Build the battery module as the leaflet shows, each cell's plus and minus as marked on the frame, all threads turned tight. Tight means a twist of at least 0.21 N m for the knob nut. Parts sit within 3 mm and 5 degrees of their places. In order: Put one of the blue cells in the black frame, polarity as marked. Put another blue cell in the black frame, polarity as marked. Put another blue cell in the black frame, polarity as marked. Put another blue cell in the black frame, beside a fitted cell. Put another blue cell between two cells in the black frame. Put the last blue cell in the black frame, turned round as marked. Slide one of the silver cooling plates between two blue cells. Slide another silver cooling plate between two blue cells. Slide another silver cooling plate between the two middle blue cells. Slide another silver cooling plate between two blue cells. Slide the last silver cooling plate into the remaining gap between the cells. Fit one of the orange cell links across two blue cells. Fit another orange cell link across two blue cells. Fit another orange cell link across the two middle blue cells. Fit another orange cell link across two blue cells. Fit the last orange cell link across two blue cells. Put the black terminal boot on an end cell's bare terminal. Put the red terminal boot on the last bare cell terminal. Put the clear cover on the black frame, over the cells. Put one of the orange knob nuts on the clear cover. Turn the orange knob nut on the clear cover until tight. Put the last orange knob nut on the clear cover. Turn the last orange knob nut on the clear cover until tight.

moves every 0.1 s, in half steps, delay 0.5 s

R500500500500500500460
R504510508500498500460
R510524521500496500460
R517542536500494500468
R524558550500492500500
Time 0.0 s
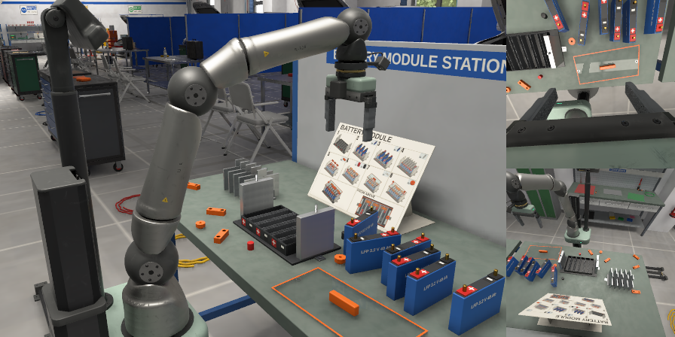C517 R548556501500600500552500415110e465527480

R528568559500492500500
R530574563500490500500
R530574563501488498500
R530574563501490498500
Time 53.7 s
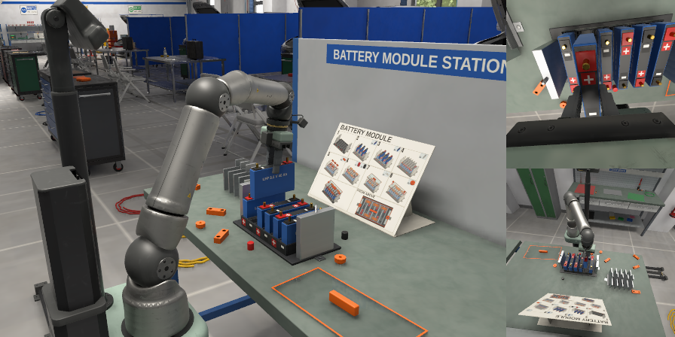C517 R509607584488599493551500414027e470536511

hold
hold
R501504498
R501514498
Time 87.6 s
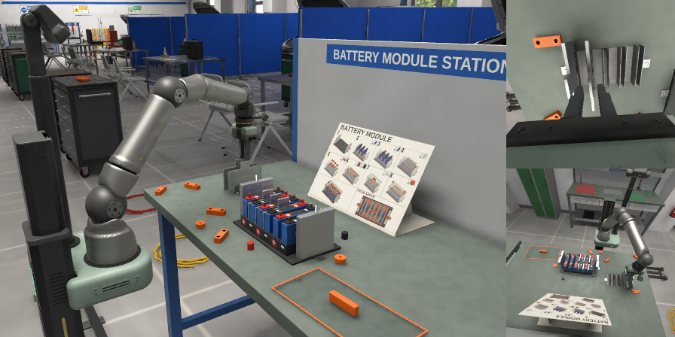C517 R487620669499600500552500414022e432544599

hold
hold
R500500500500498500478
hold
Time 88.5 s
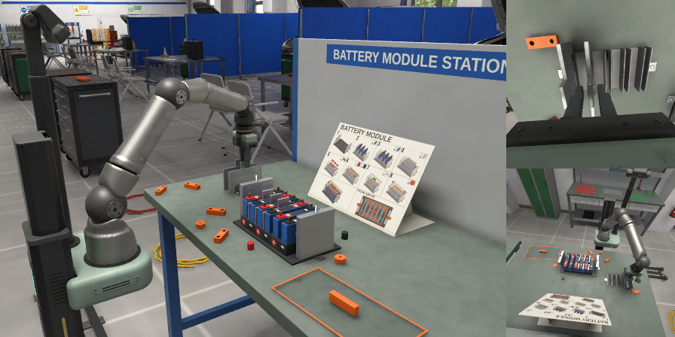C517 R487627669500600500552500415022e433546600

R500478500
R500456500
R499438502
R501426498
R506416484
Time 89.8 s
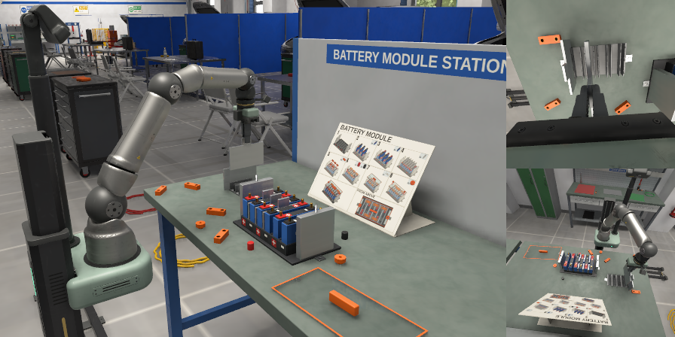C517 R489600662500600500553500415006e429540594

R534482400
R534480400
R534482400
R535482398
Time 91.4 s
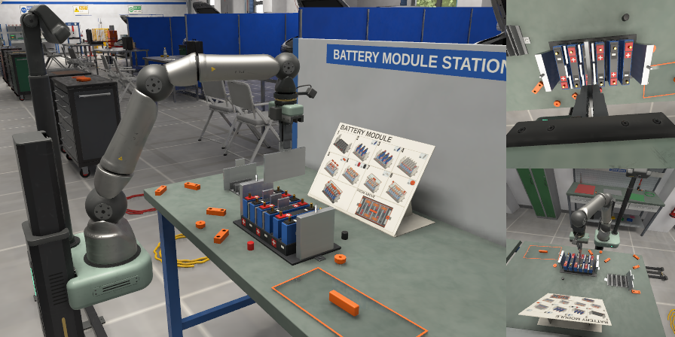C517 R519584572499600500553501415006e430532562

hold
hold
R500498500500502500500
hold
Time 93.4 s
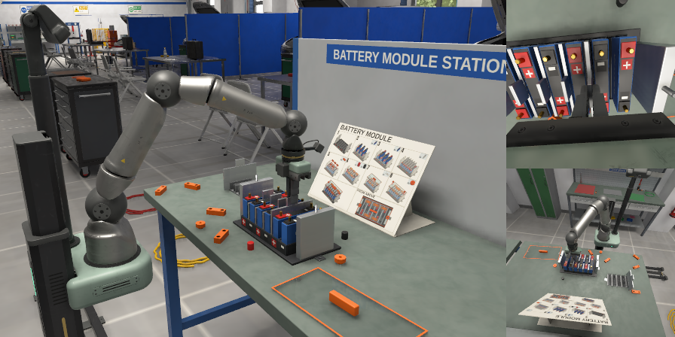C517 R523622562499600500552500414006e437536560

R500502500500500500516
hold
hold
hold
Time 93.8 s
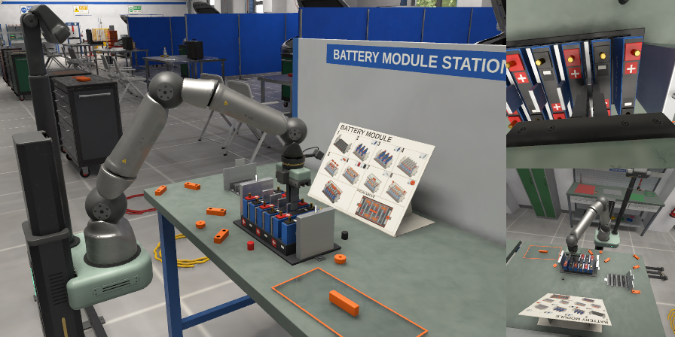C517 R523626562500600500552500414006e438537560

R500488500
R500468500
R498458503
R495462511
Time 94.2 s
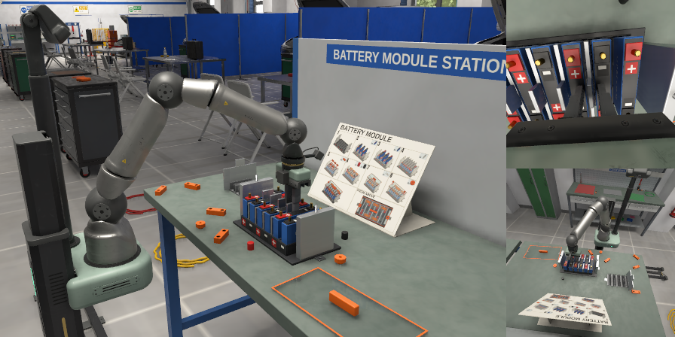C517 R523626562500600500552500414022e438537560

R489470531
R479478560
R471486586
R466492598
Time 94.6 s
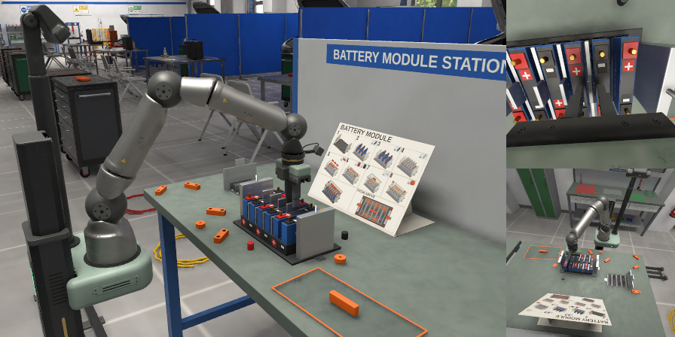C517 R523622562500600500552500414022e437536560

R464496601
R464496604
R464498604
R462498602
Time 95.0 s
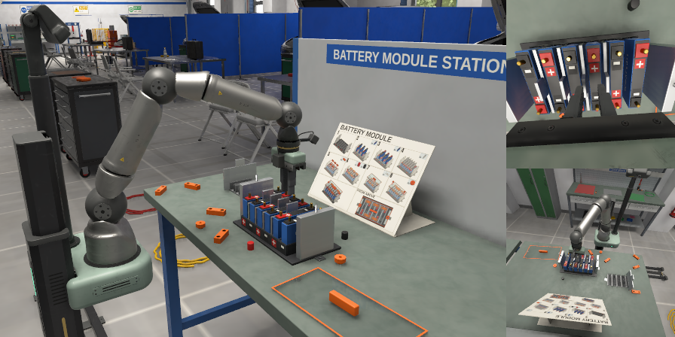C517 R519616572500600500552500414022e433534562

R462496602
R464498604
R465498602
R464498601
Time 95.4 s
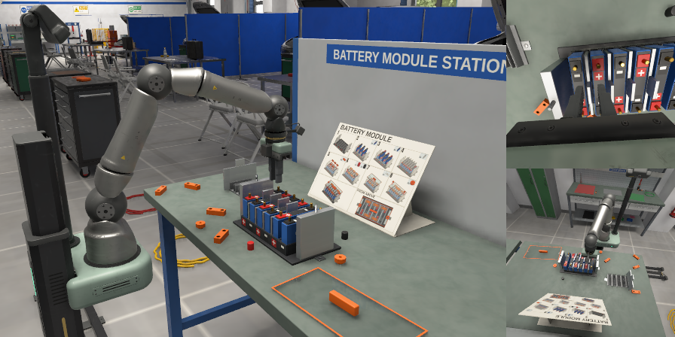C517 R511615595500600500552500414022e428532568

R462498602
R462500602e508512532
R465498602
R465498602
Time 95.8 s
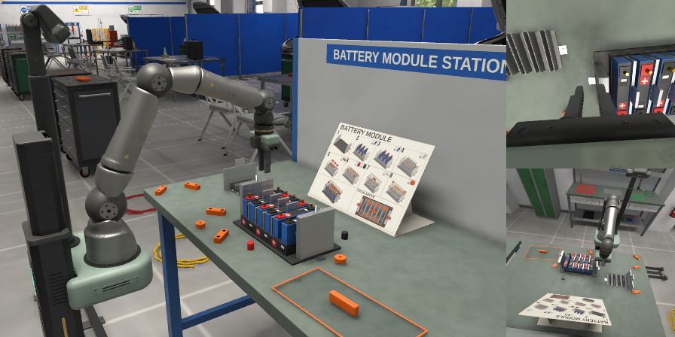C517 R503614618500600500552500414022e426532575

R463500602
R464500601
R466504598
R468508591
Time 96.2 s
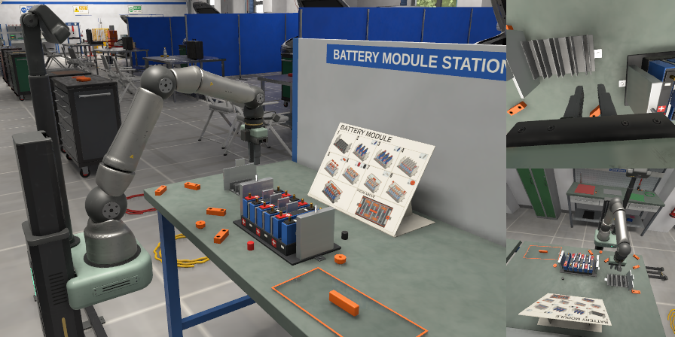C517 R495614641500600500552500414022e427535583

R474510571
R483512547
R492512526
hold
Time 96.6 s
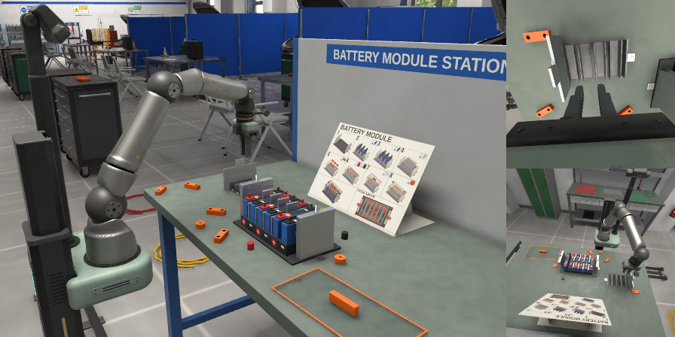C517 R486613663500600500552500414022e429540593

hold
hold
R500500500
R500502500
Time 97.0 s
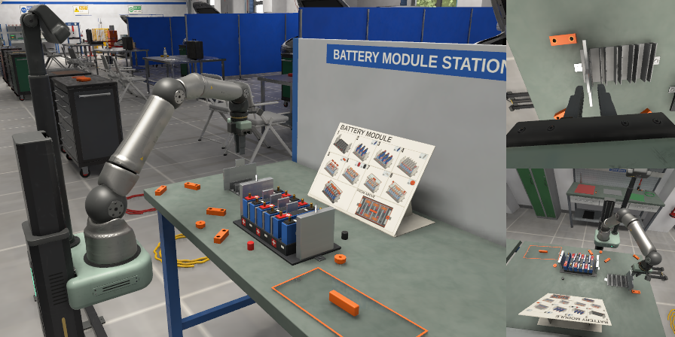C517 R481616677500600499552500414022e430546603

R500512500
R500526500
R500534500501500498500
R500534500
R500528500
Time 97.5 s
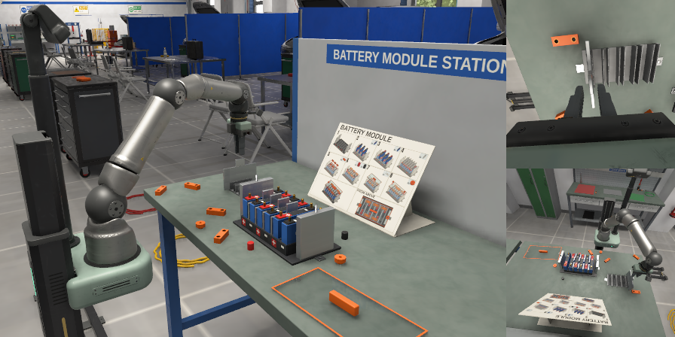C517 R481617678500600500552500414022e431546604

R500524500
R500514500
hold
hold
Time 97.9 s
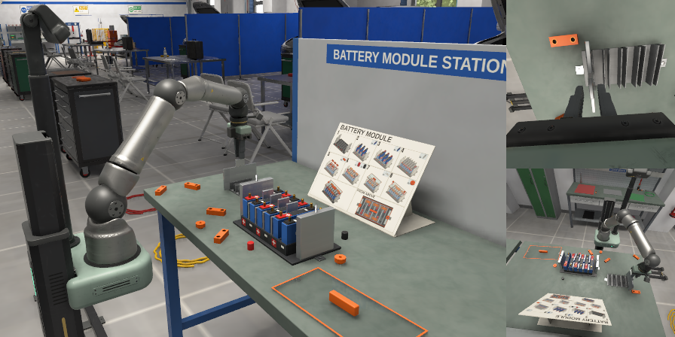C517 R481622678500600500552500414022e431547604

hold
R500500500500498500478
hold
hold
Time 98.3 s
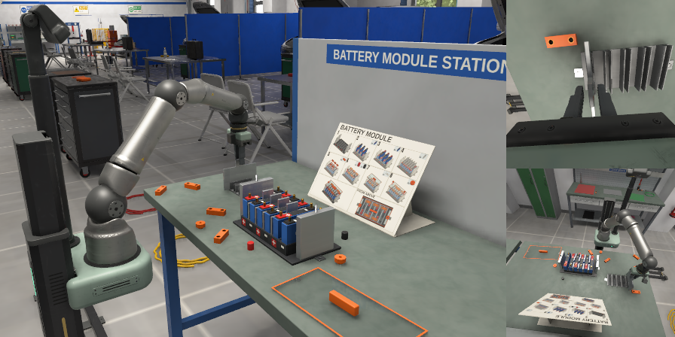C517 R481626678500600500552500414022e431548605

hold
R500488500
R500468500
R500446500
R500432500
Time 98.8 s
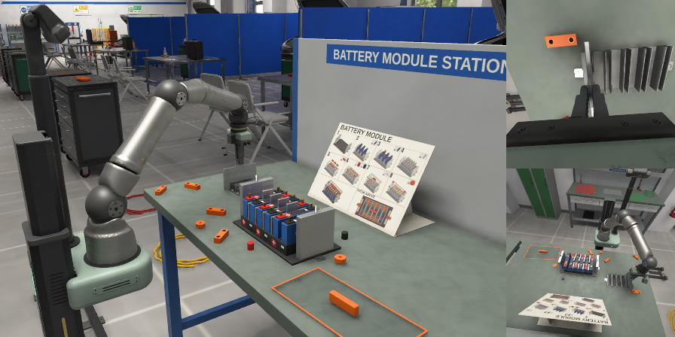C517 R481627678500600500553500415006e431548605

R503422492
R507416478
R517420456
R526432433
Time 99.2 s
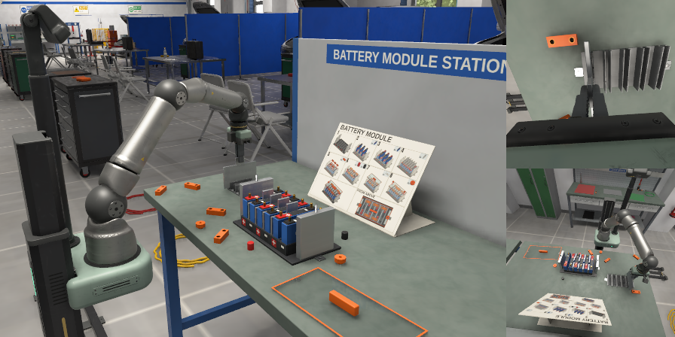C517 R481623678500600500552500415006e431547605

R532446416
R534460407
R535472405
R536480404
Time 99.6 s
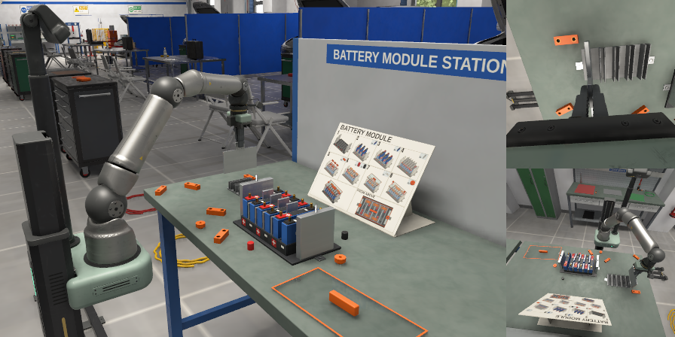C517 R482607676500600500552500415006e429544602

R537482402
R538484400
R537484402
R537484402
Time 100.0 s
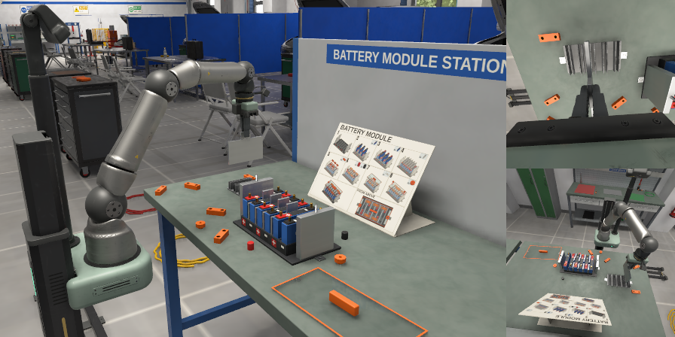C517 R489594658500600501552500415006e427538591

R537484402
R537484402
R537484402
R537484402
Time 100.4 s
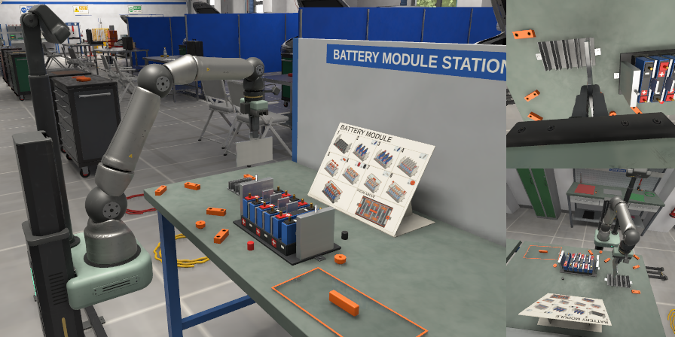C517 R497590636500600501553500415006e425533581

R537484402
R537484402
R537486402
R537488402
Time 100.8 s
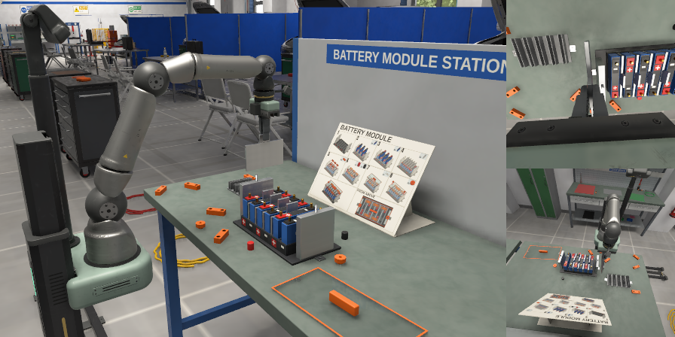C517 R505587614500600501553500415006e424531573

R538492400500502500500
R536500399
R536516404
R533536411
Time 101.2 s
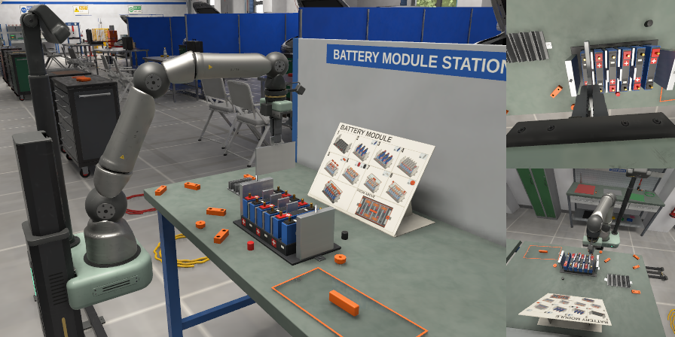C517 R514583592500600501553500415006e426531567

R526556429
R517570453
R508566477
R504550491
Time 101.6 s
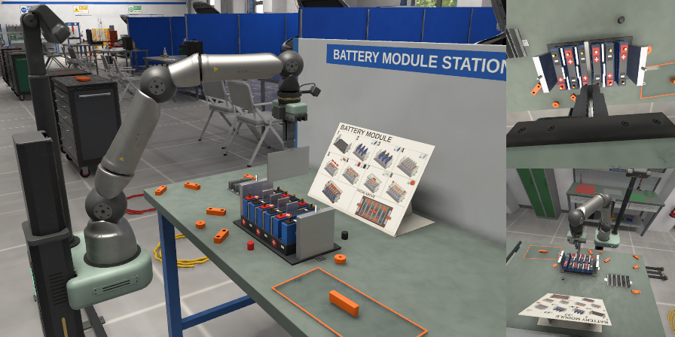C517 R522582570500600501552501415006e432534562

R499530497
hold
hold
hold
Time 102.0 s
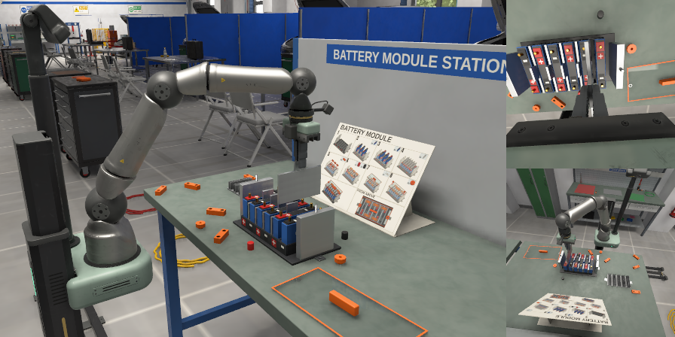C517 R528593554500600501552501414006e437536557

hold
R502514501
R502530501
R500544500
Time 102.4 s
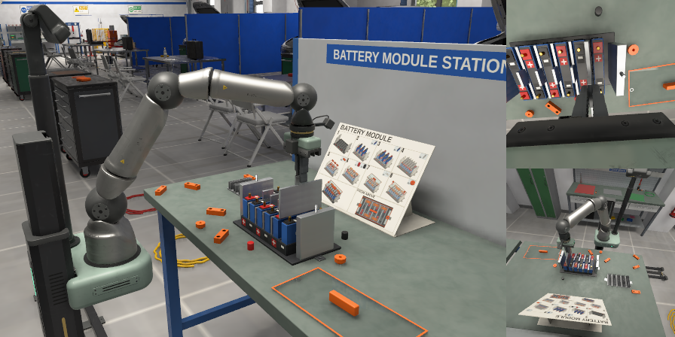C517 R528601552500600501552500415006e438537557

R500550500
R500550500
R500544500
R498534499
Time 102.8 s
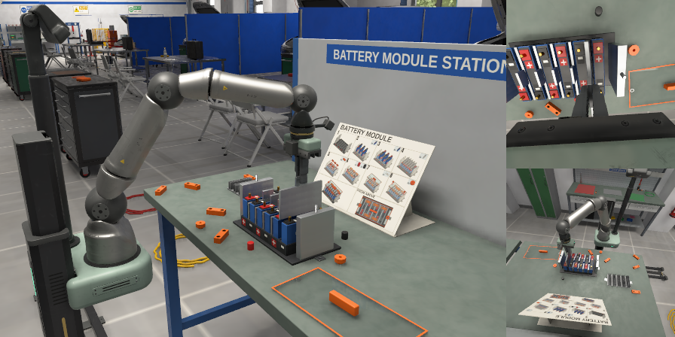C517 R528603553500600501552500414006e438537557

R500530500
R500532500
R500536500
R500532500
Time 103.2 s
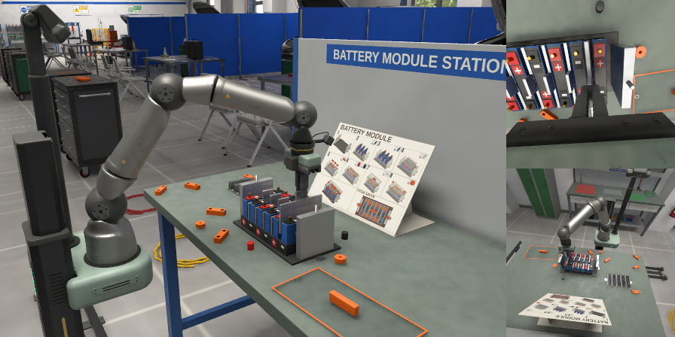C517 R528614553500600501552500415006e439538557

R500524500
R500512500
hold
hold
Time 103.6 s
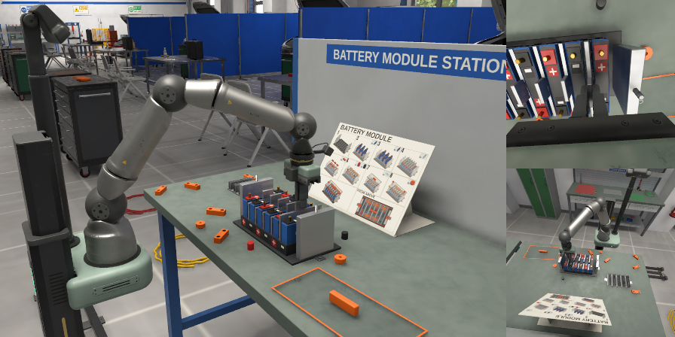C517 R528622553500600501552500415006e441539557

R500502500500500500532
hold
hold
hold
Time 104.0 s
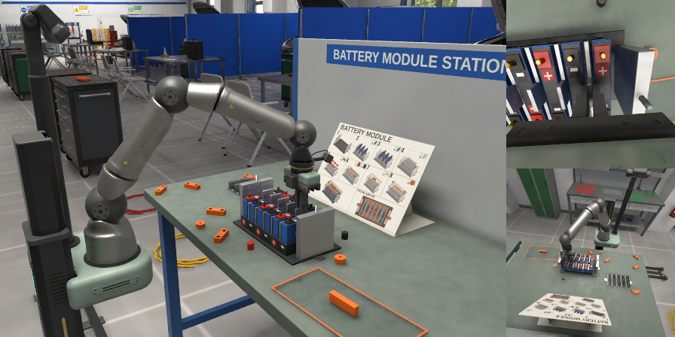C517 R528626553500600500552500415006e442539557

R500488500
R500470500
R494456501500498500500
R485452504500494500500
R462464510500488500500
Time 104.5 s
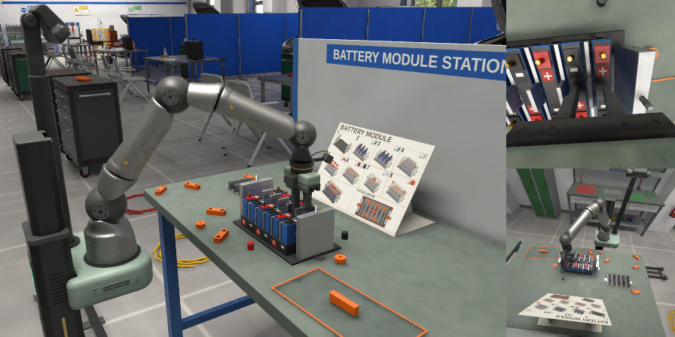C517 R528626553500600500552500415038e442539557

R433484518500478500500
R412500520500472500500
R403510522500470500500
R402516524499468502500
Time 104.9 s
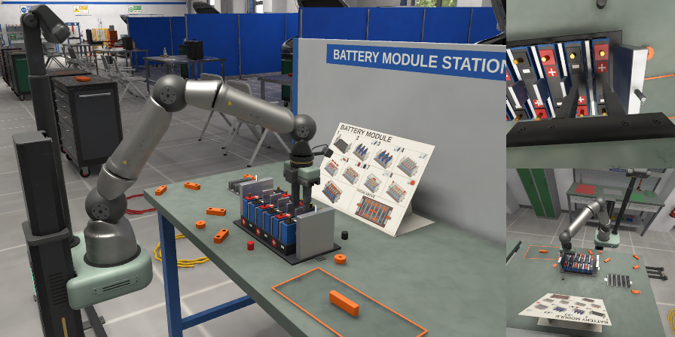C517 R528621553500600500552500415038e440538557

R404522525499468502500
R405526523500468500500
R405530523500470500500
R409540521499472502500
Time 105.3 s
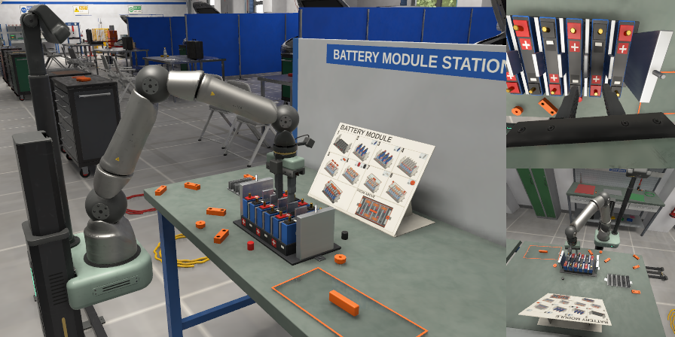C517 R514616556500600501565500424038e427531557

R415550520501472503500
R428558517502476501500
R448564513500482500500
R467560509499490502500
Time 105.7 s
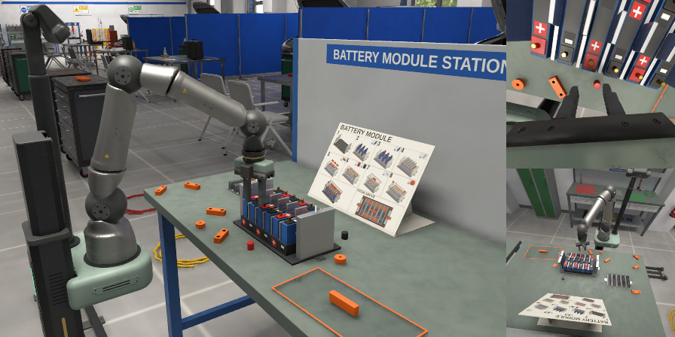C517 R492621561501600500582500442038e410525558

R485546504500496500500
R497528501500498500500
R500510500
hold
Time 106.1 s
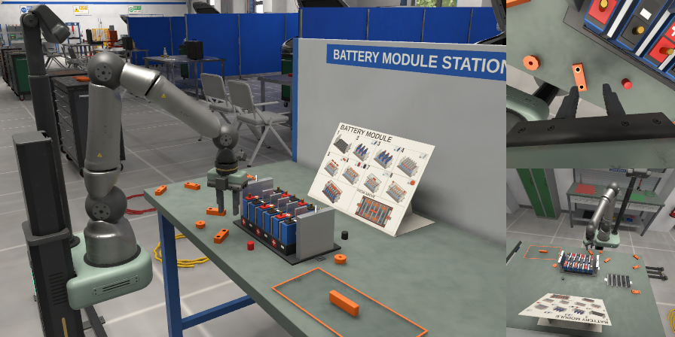C517 R474632566500600500592500460038e399523558

hold
hold
hold
hold
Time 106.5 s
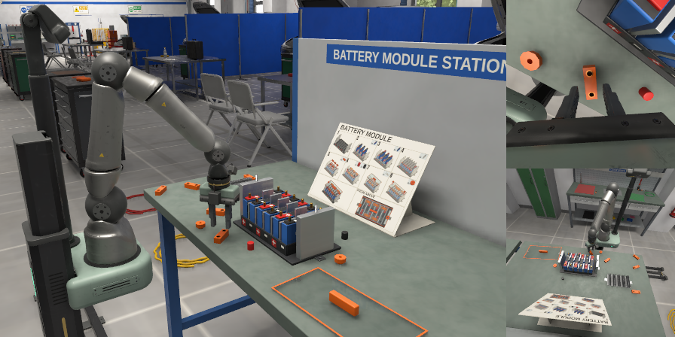C517 R469642567500600500594500465038e402523559

R501500498
hold
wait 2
R500518500
R500536500
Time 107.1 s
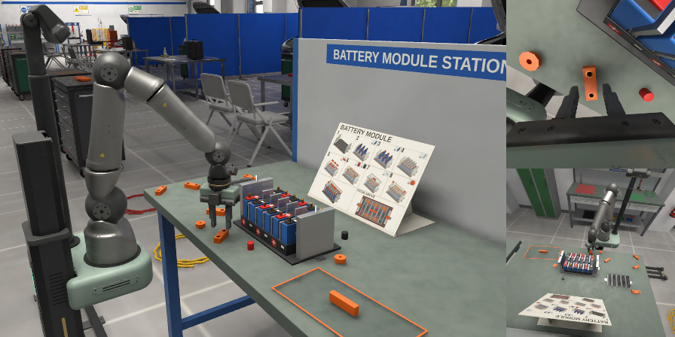C517 R469642567500600500594500465038e402523559

R500540500
R497532501
R500518500
hold
hold
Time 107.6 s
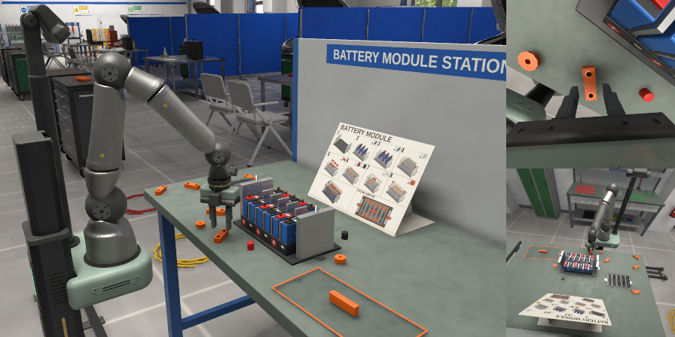C517 R469644567500600500594500465038e404524559

hold
R500500500500500500462
hold
hold
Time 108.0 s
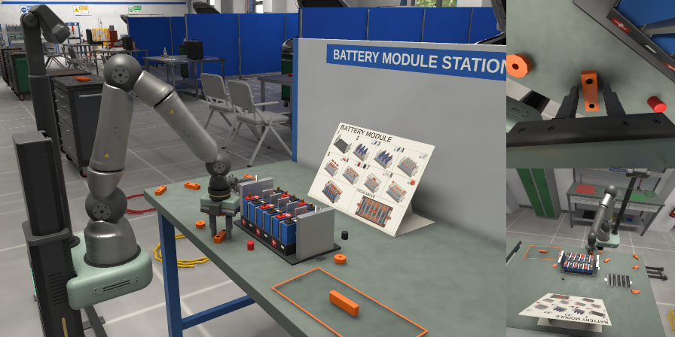C517 R469651567500600500594500465038e409525559

hold
R500490500
R500472500
R504450501500496500500
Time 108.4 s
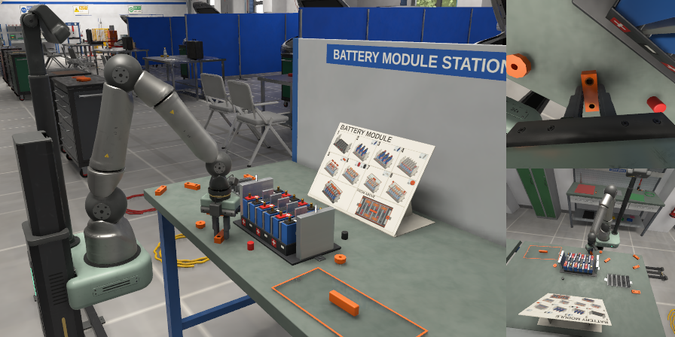C517 R469651567500600500594500465021e409525559

R513430502500488500500
R527420506500476500500
R544422510500462500500
R562430512500450500500
R572440515500440500500
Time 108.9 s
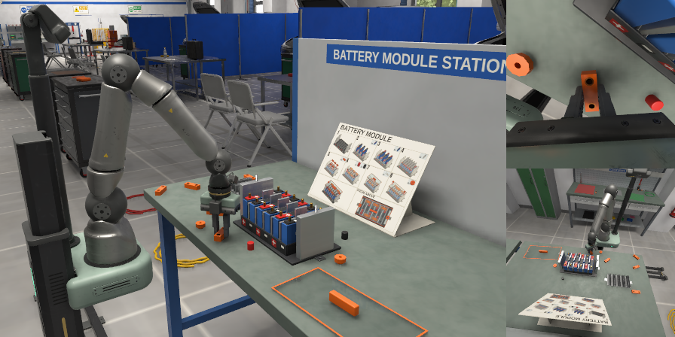C517 R469648567500600500594500465021e407524559

R574452516500438500500
R572462515500442500500
R562472512500448500500
R549484509500458500500
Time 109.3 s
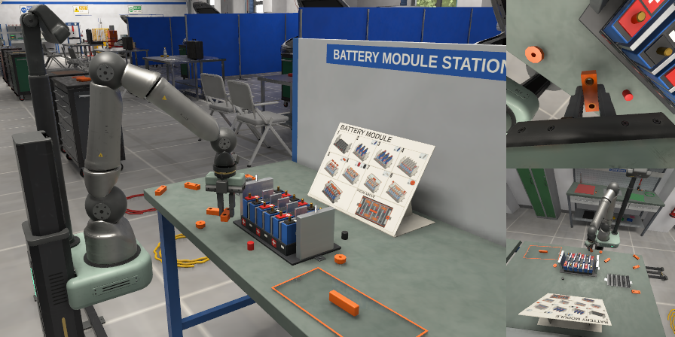C517 R475631568500600500599500483021e400523559

R534496506500470500500
R519510503500484500500
R508514503501494498500
hold
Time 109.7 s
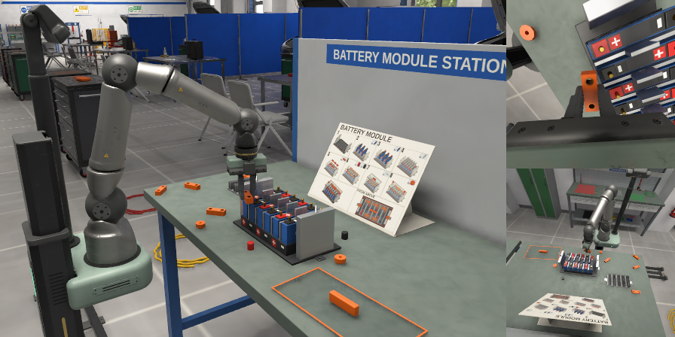C517 R491620571500600500596500529021e410525559

hold
hold
R500504500
R500508500
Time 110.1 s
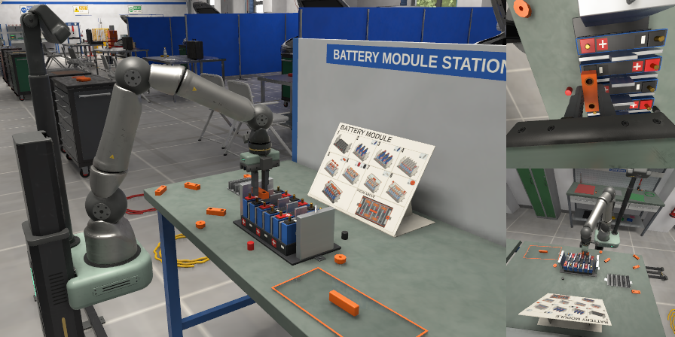C517 R500619573499600500586501551021e417527560

R500512500
R500514500
R500514500
R500514500
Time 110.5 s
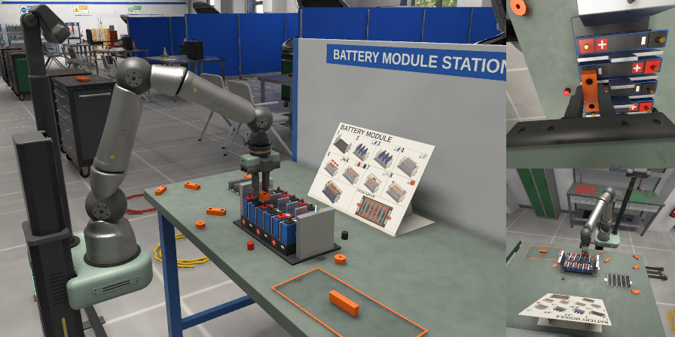C517 R500620573500600500586500552021e417527560

R500514500
R500514500
hold
hold
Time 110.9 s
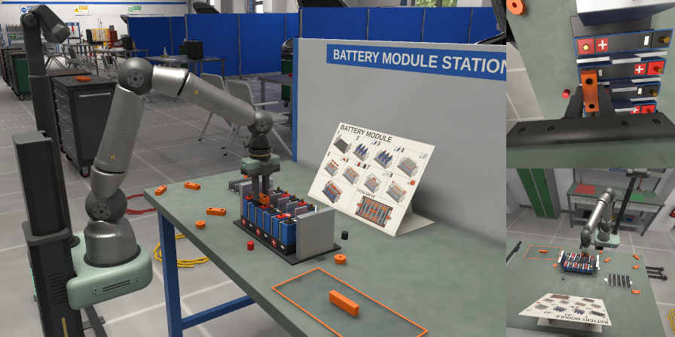C517 R500623573500600500586500552021e418527560

R500504500500500500517
hold
hold
hold
